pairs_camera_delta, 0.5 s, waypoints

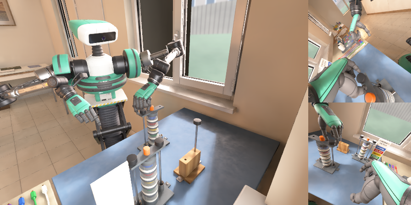R -272 80 710, 29 76 58, 67 26 -69, 49, tips 15 3 124, 15 90 125, 6 44 75, -10 40 66, -22 39 59. L -53 37 741, 4 91 41, 80 -27 53, 26, tips 15 -18 124, 15 -75 125, 7 -44 74, -10 -41 66, -21 -39 60. Base. Camera 583, -5 -91 -41

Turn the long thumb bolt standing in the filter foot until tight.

R: position x=+0 y=+0 z=+0 thumb thumb_x=+0 thumb_y=+0 thumb_z=+0 index index_x=+0 index_y=+0 index_z=+0 middle middle_x=+0 middle_y=+0 middle_z=+0 ring ring_x=+0 ring_y=+0 ring_z=-1 little little_x=+0 little_y=+0 little_z=+0 | L: position x=-1 y=-1 z=+0 rotation rx=-0.3 ry=-3.1 rz=-1.5 grip=-25 thumb thumb_x=+0 thumb_y=-15 thumb_z=-2 index index_x=+1 index_y=+14 index_z=-2 middle middle_x=+0 middle_y=+0 middle_z=-1 ring ring_x=+0 ring_y=+0 ring_z=+0 little little_x=+1 little_y=+0 little_z=+0 | base forward=+0 left=+0 turn_left=+0.0
